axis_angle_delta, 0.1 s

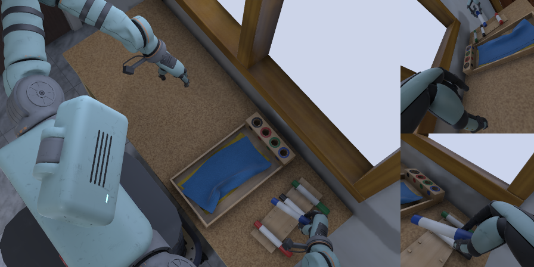R 434 -307 100, -3 38 -92, 97 24 7, 8, tips 12 24 105, 13 52 106, 6 38 53. L 397 204 172, 0 0 -100, -55 84 0, 37, tips 12 -6 105, 13 -73 106, 5 -36 62. Base. Camera 95 -282 1352, 21 26 -94, 78 -63 0

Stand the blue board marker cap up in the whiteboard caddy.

right position: 1.0 1.0 1.5; rotation: -0.88 -0.41 0.25 7.0; gripper: 0.0; thumb: 0.1 1.2 -0.3; index: 0.2 -1.1 -0.4; middle: 0.0 0.0 0.0
left position: 0.0 0.0 0.0; thumb: 0.0 0.0 0.0; index: 0.0 0.0 0.0; middle: 0.0 0.0 0.0
base: 0.0 0.0 0.0
